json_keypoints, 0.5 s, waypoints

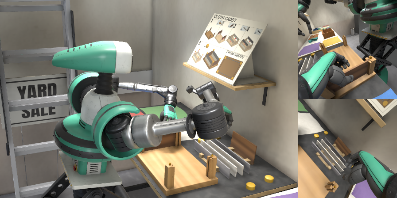R 517 -78 1041, 0 0 -100, 96 29 0, 23, tips 15 28 124, 21 66 125, 4 66 125, -12 67 122, -28 69 109. L 386 208 929, -48 -6 -88, 14 98 -14, 30, tips 15 -25 125, 21 -70 126, 4 -69 125, -13 -69 121, -28 -72 109. Base. Camera -305 -1227 1660, 38 86 -34, 92 -40 2
{"right": {"points": [516.4, -78.2, 1161.1, 496.1, -84.0, 1041.0, 537.4, -71.4, 1041.2], "thumb": [14.7, 27.9, 124.4], "index": [21.0, 66.0, 125.2], "middle": [4.1, 66.1, 125.1], "ring": [-12.4, 67.0, 121.7], "little": [-27.5, 69.1, 109.0]}, "left": {"points": [443.3, 214.6, 1034.1, 389.7, 232.1, 925.2, 382.7, 183.2, 932.3], "thumb": [15.5, -24.6, 124.7], "index": [20.8, -69.6, 126.1], "middle": [3.7, -69.5, 125.5], "ring": [-12.5, -69.5, 121.5], "little": [-27.9, -71.9, 109.2]}, "base": [0.0, 0.0, 0.000]}

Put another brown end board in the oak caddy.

{"right": {"points": [552.8, -74.2, 1141.7, 532.5, -66.9, 1021.7, 574.4, -55.9, 1023.1], "thumb": [14.7, 27.6, 124.5], "index": [20.9, 65.9, 125.1], "middle": [4.1, 66.4, 124.9], "ring": [-12.5, 67.0, 121.7], "little": [-27.5, 69.0, 108.9]}, "left": {"points": [442.4, 233.9, 1076.5, 390.4, 247.3, 966.3, 392.5, 197.2, 970.7], "thumb": [15.5, -24.8, 124.7], "index": [20.7, -69.7, 126.1], "middle": [3.7, -69.7, 125.5], "ring": [-12.5, -69.4, 121.4], "little": [-27.9, -71.1, 109.4]}, "base": [0.0, 0.1, 0.000]}
